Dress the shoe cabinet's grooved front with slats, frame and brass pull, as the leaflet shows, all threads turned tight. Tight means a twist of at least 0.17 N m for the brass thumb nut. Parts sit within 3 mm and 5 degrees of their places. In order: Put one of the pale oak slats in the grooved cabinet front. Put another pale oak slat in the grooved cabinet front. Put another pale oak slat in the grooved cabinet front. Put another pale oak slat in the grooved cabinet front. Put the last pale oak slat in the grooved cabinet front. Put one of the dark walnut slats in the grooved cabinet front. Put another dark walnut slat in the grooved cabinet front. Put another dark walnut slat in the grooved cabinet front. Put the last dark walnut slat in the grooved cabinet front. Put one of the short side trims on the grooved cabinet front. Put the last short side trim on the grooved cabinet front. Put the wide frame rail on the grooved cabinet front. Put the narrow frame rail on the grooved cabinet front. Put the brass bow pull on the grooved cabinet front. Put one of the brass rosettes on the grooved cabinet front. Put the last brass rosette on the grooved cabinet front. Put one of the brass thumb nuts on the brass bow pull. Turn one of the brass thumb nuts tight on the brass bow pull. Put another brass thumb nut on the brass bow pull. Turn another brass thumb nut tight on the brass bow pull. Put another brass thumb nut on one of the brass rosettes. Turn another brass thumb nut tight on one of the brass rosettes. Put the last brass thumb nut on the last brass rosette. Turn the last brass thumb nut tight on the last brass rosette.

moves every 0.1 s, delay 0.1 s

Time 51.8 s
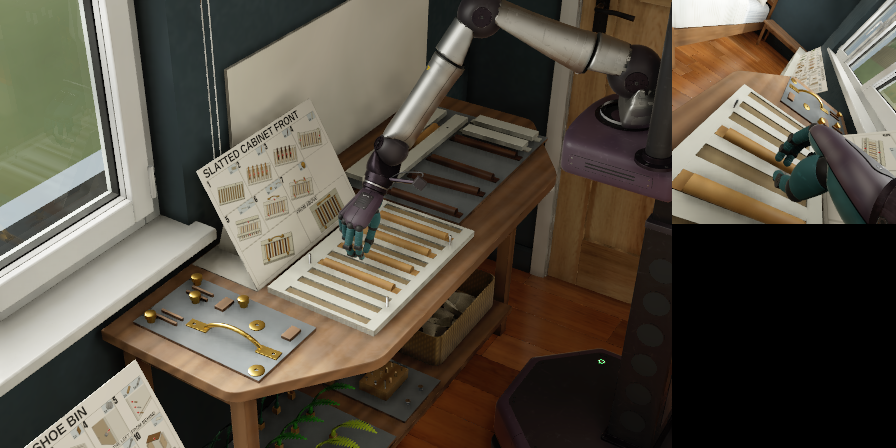C533 R511824731498600498431497427014t515534623i524563625m506564625r490540565l479539558e575699770

R520498567500519500500t500496501r500500501l500500501e528502572
R520499568500519500500e535509578
R521500568500519500500e544518583
R521500568500519500500e554528584
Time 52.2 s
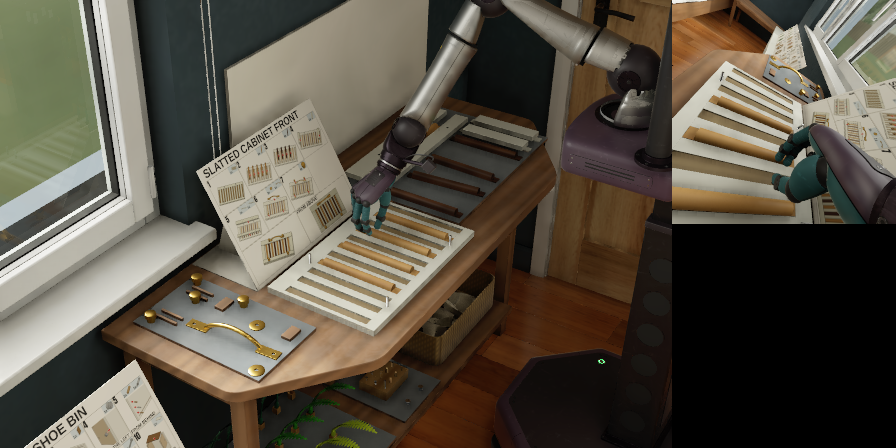C533 R517823750498600499419497442018t515531624i524563626m506564625r490540566l479539559e586701796

R521500567500519500500e560533578
R521499567499519500500e561530565
R520498567500519501500e558525551
R520499568500520501500e552518538
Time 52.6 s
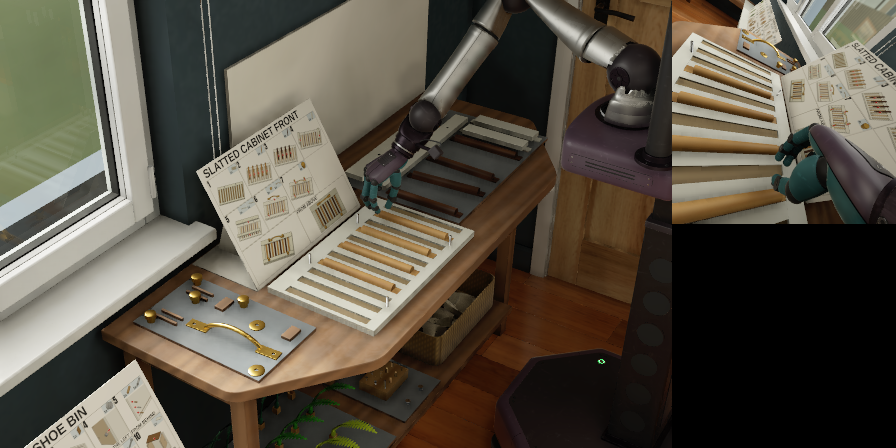C533 R523823773497600499408497461018t515530624i524563626m506564625r490540566l479539559e606711819

R520499568500520500500e548514530
R520500568500519500500e543509523
R519499567500519500500
R520500567500519500500
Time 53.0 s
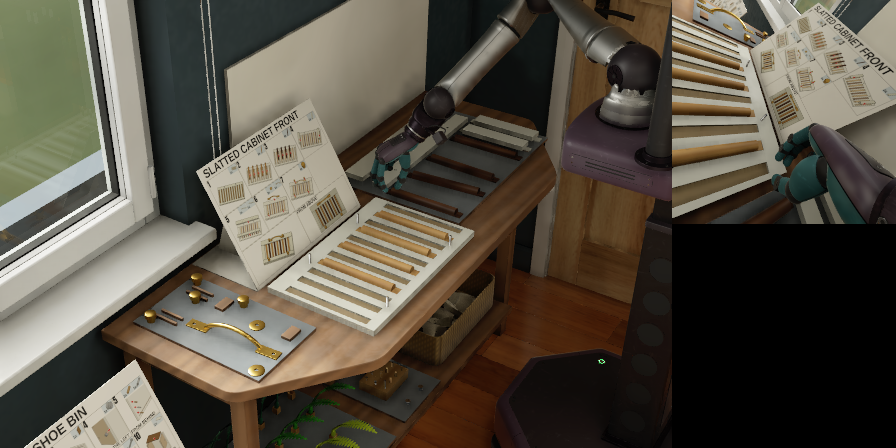C533 R530823796497600499402497483018t515530624i524563626m506564625r490540566l479539559e622714829

R520499567500519500500
R520499567500519500500
R519499568500519500500
R519499568501519500500
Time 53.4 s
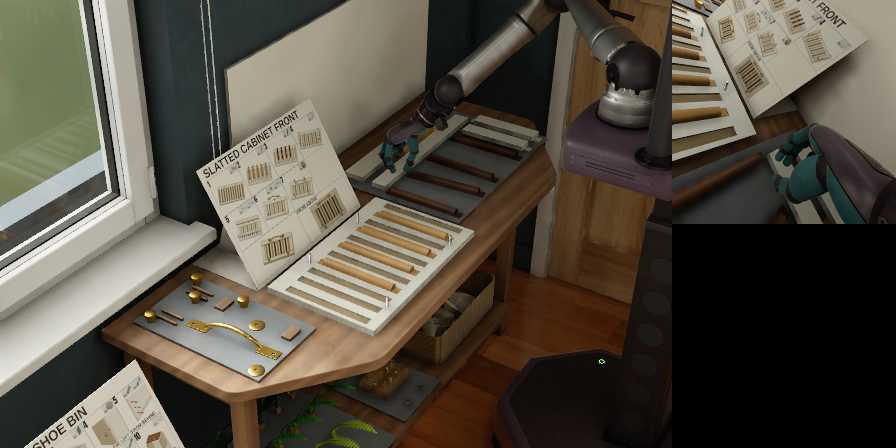C533 R536823819497600500400497505018t515530624i524563626m506564625r490540566l479539559e633715832

R519499568501519500500
R520499567501519500500
R520499567500520500500
R519499567500520501500
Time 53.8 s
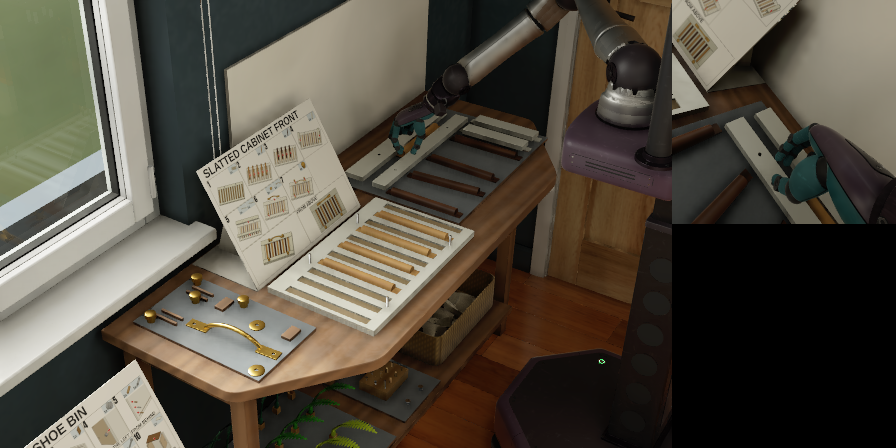C533 R542823841497600501404497527018t515530624i524563626m506564625r490540566l479539559e639714833

R519500567500519500500
R519502565501518500500
R517504561501517500500
R513511546501513500500
